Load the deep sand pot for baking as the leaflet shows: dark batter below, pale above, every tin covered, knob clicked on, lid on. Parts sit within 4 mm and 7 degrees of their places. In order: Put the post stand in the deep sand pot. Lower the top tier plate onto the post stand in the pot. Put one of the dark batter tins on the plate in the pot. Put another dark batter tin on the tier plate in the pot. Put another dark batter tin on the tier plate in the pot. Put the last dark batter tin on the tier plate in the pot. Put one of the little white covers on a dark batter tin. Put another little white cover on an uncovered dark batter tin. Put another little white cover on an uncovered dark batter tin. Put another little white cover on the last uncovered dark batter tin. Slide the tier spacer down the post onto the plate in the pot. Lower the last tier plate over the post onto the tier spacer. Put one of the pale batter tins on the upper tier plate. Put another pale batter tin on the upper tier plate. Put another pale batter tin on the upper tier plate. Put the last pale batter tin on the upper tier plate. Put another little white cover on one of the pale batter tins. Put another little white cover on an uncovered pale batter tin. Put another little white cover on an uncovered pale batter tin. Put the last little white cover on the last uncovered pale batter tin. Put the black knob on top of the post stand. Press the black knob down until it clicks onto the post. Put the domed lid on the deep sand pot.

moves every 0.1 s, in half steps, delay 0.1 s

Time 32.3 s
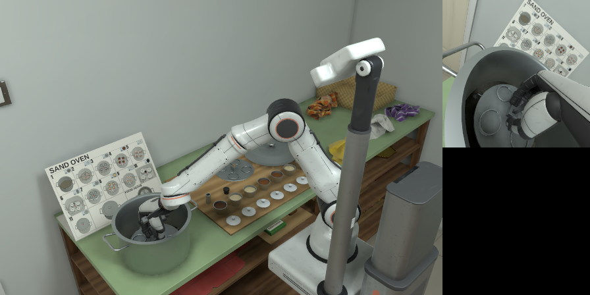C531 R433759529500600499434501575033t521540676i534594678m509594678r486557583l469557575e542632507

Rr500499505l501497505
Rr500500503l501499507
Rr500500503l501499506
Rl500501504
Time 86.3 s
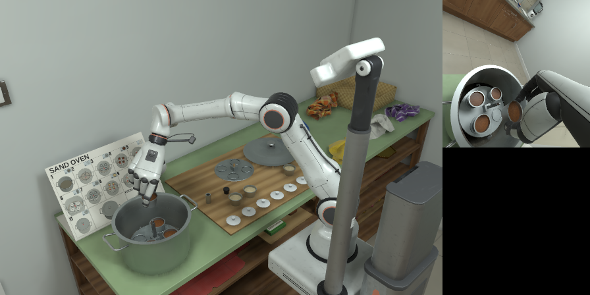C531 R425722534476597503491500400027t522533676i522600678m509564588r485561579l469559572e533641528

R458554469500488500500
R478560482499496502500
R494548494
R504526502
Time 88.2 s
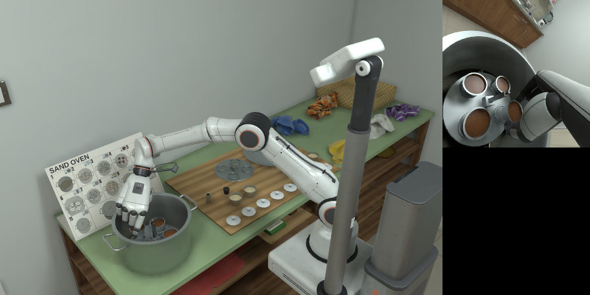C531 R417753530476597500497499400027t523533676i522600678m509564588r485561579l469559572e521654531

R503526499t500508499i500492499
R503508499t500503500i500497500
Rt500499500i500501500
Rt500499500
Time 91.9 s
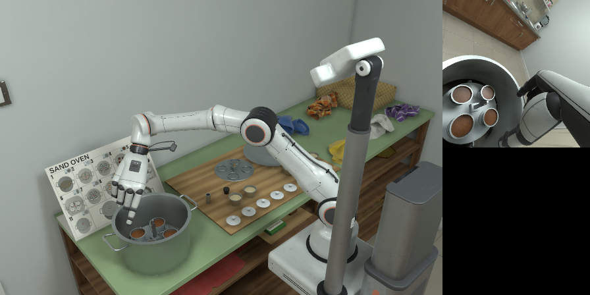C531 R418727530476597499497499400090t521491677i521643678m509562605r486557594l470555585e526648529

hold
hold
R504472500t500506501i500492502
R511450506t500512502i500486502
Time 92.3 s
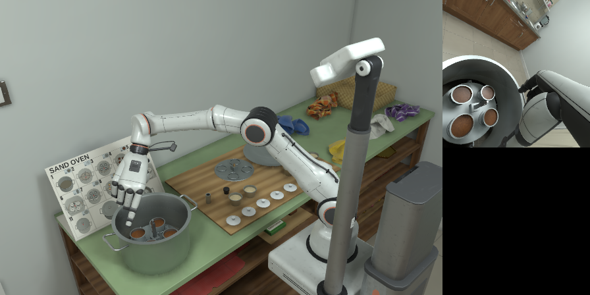C531 R418726530476597499497498400097t521486676i521646677m509562605r486557594l470555585e526648529

R541450524500506500500t500516501i500484501
R573470541500512500500t500512500i500489500
R590484552500516500500t500510500i500489500
R594492554501520498500t500511500i500488500
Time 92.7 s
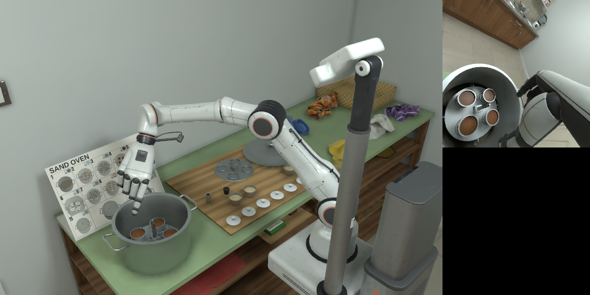C531 R430718538475597502489499401070t521503677i522627678m509562605r486557594l470555585e539637529

R593498556499524497500t500512500i500489500
R594500554499524497500t500510500i500489497
R595502555499524497500t500509499i500488489
R595504555500526496500t500509494i501488482
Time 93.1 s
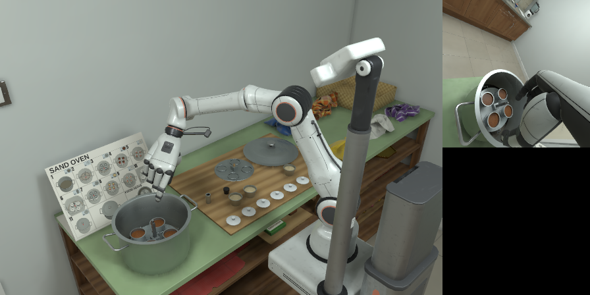C531 R450718550476597505471498404047t521517677i522610674m509562605r486557594l470555585e556628527

R593508556502528496500t500510487i502489483
R592512553501528498500t501508485i502490490
R592514553501528498500t500503492i502490497
R593518556500530496500t501506490i501494499
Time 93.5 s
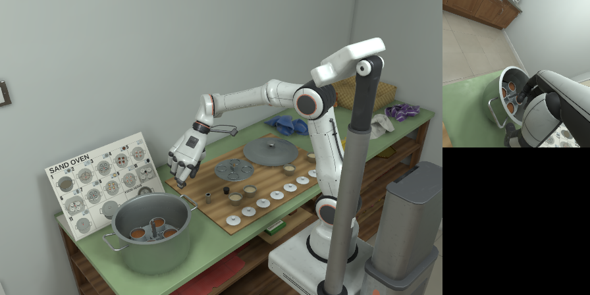C531 R468720561477597510454498411030t522528662i524597657m509562605r486557594l470555585e569623522

R589520554500530496500t501511493i500496500
R588524551502530496500t502511495
R590528552502530496500t502508499i500499500
R587530553501530498500t500495501i501497499m500500499r500500499l500500499
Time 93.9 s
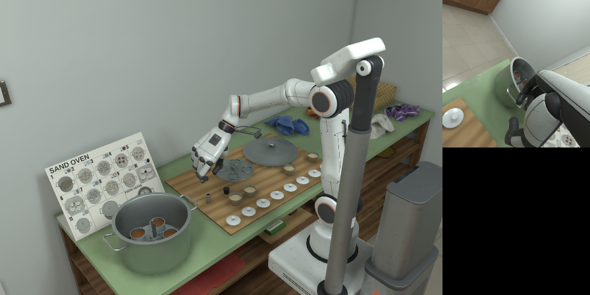C531 R487725572481597514435498424016t524539655i524592657m509562605r486557594l470555585e578621518

R587532553501532498500t500499500i500499500m499500500r500501500
R587532553500532496500t500499499i500499500
R587532553500532496500t500506498i500498499m500500499r500500499l500500499
R585532554502532496500t500502499i500500499m500500501r499500500l500500501
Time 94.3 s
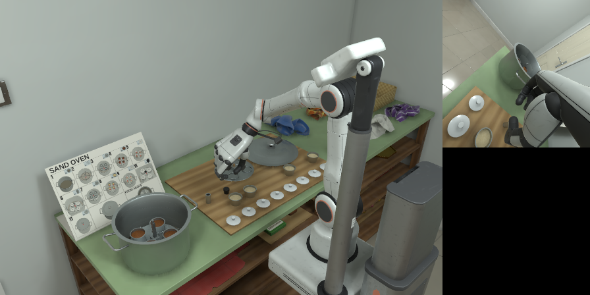C531 R508733586486597517417498444015t524539655i525590656m508561605r486557593l470555584e583620516

R586532552502532496500t500503500i499501500l500500501
R586532552502530496500r500500501
R586532555502530496500
R586534555502530496500
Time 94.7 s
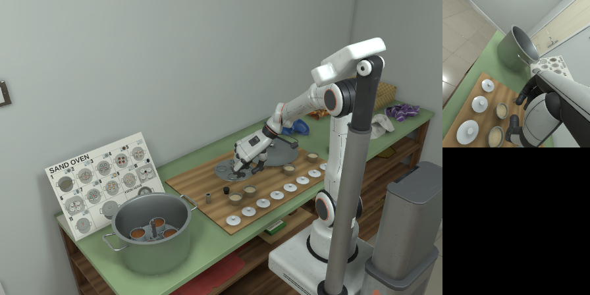C531 R525739596490598520407498462013t524542655i524591656m509561606r486557594l469555585e585620517

R585534554501530498500
R585532554502530496500
R585530554500530496500
R585532554502528496500
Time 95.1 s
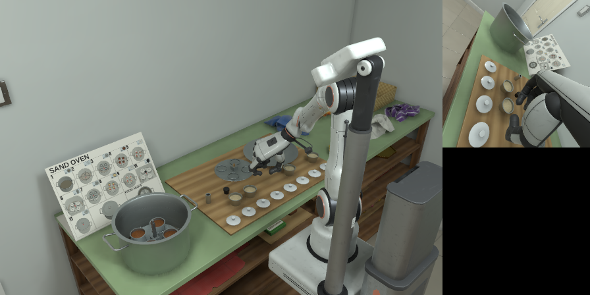C531 R546748609496598520401499487013t524542655i524591656m509561606r486557594l469555585e587621523

R585532554502528496500
R585532554502526496500
R585532557501524498500
R585532557501524498500
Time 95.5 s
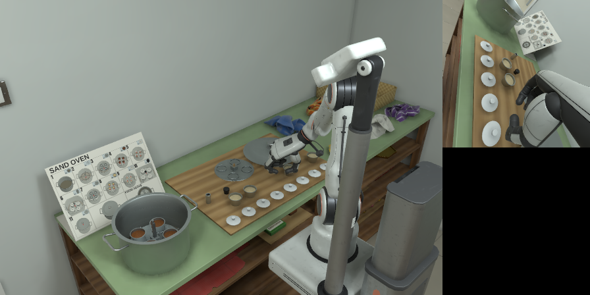C531 R563754619500598521400499504013t524542655i524591656m509561606r486557594l469555585e590623532

R585532554502524496500
R578530550502520496500
R563522543502516496500
R545516531501512498500
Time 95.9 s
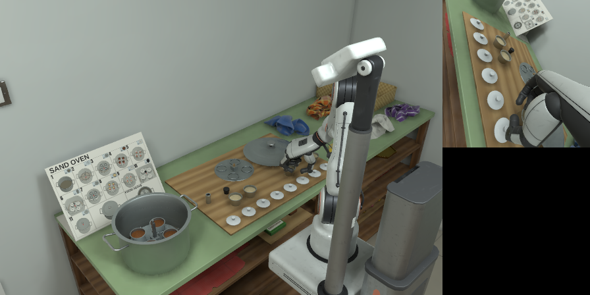C531 R581761630503598520402499521013t524542655i524591656m509561606r486557594l469555585e596627542

R521508516
R508502506
hold
hold
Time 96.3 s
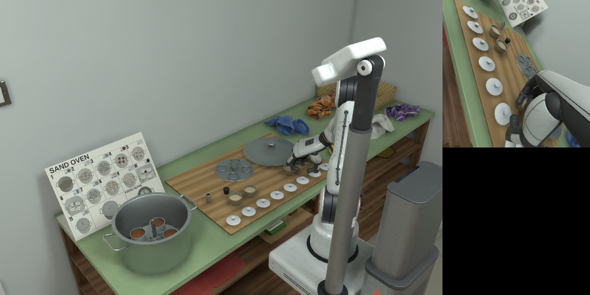C531 R585763633504598520403499524013t524542655i524591656m509561606r486557594l469555585e597628543

R498498499501500498500
hold
R499512497
R500536496
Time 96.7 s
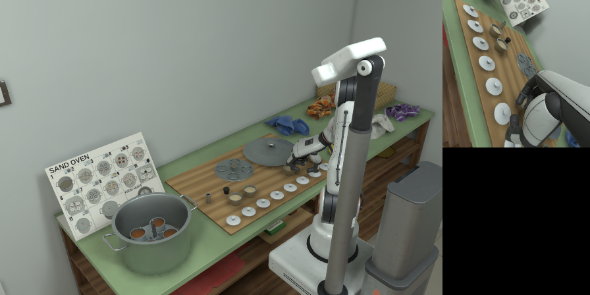C531 R585763633505598520403500524013t524542655i524591656m509561606r486557594l469555585e597628544

R501548494
R502542496503500499500
R501526498
hold
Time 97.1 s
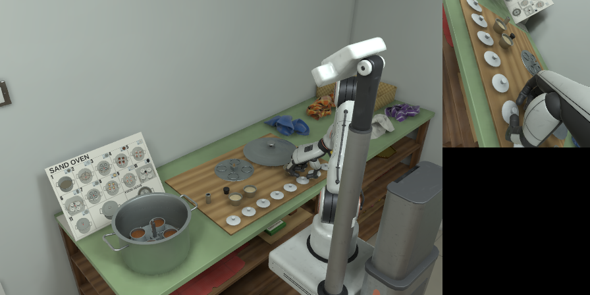C531 R585772632505598520403500524013t524542655i524591656m509561606r486557594l469555585e599631549

R499500497i500500501
hold
Rt500505500i500496501
hold
Ri500495500
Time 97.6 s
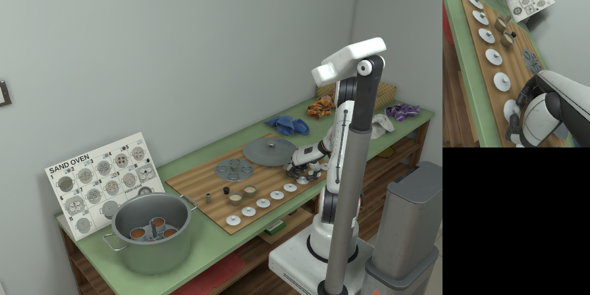C531 R585772632505598521403500524010t524545655i525590656m509561606r486557594l469555585e599631549

Rt500502500i500495500
R501502498t500502500i500495500m500501500
Rt500502500i500495500
Rt500498500
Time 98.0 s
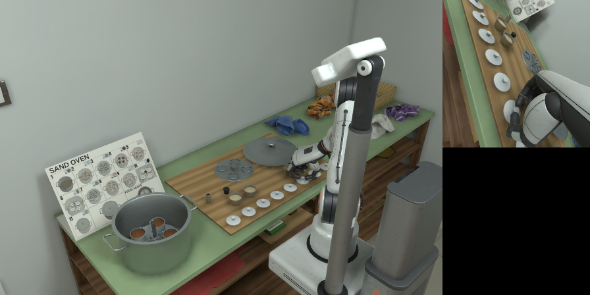C531 R585772632505598521403500524004t524548655i525585656m509561605r486557594l469555585e599631549

Ri500496501
Ri500496501
Ri500496501
Rt500503500i500500499r500500499l501500499
Rt501505499i501498499m500500497r500500497l501501497
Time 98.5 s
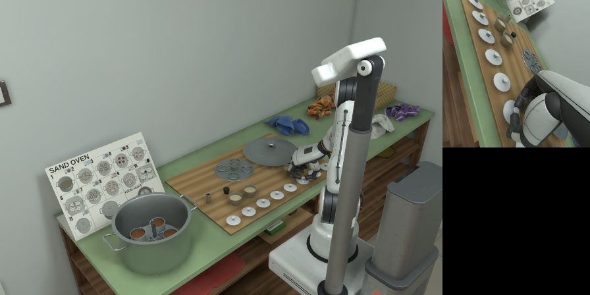C531 R585772632505598521403500524004t524546655i526581656m509562605r486557594l469555585e598631549

Rt501506498i501498498m500500495r500500496l501501496
Ri500497499r500500496l501501496
Ri500497499m500500495r500500496l501501496
Rm500500496r500500496l501501497
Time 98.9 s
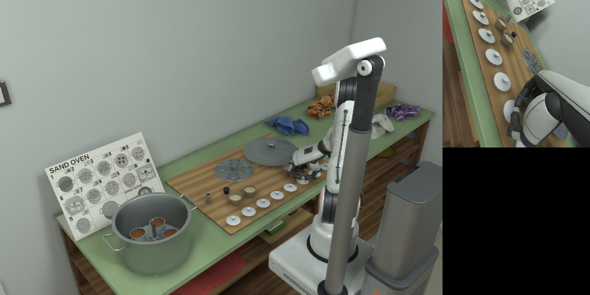C531 R585772632505598521403500524001t524549654i526581655m509562599r486557589l470557580e599631549

Rm500500496r500501496l500501497
Rm500500496r500501496l500501497
Rm500500496r500501496l500501497
R498486499m500500496r499501496l500501497
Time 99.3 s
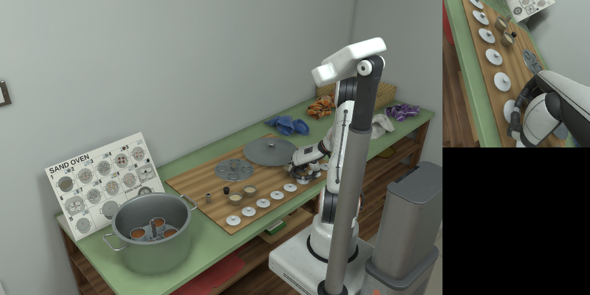C531 R585772632505598521403500524001t524549654i526581655m509562595r486558584l470558576e599631549

R496462498m500501496r499501497l500501497
R481438490
R455428474t500502499i500497499m500501499r500502499
R429432463t500502500i500498500m500500502r500502501l501499501
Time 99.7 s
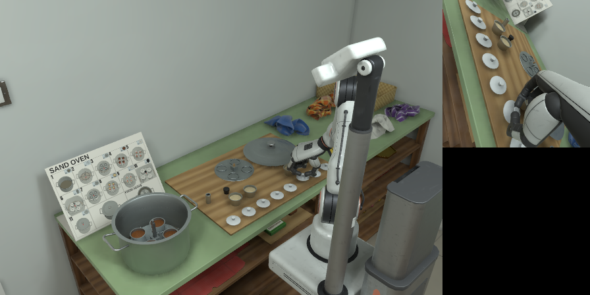C531 R582763631505598521403500524002t525549654i526581656m509563590r486559581l469559573e595626539

R413448454498498499500i501497499m500500503r500501502l501499502
R406464450497496501500t500503499m500500502
R405470452499496502500t500504498i501496498r499500500
R405472452501496503500m500501498r500501498l500501499
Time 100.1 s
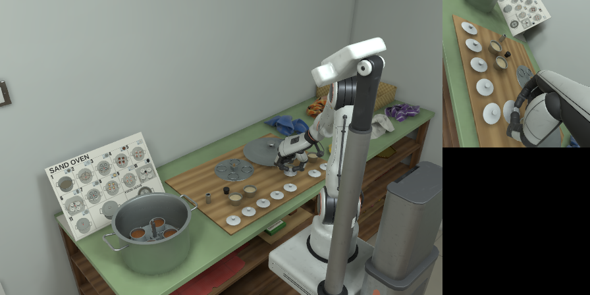C531 R563753621506598521403501523002t524548655i526581656m509563593r486560583l470558575e588621525

R405472449501496503500l500501498
R406474448499496502500i500496498m500501498r500501498
R404474447499496502500m500500498
R406474446499496502500t501504499r499501499
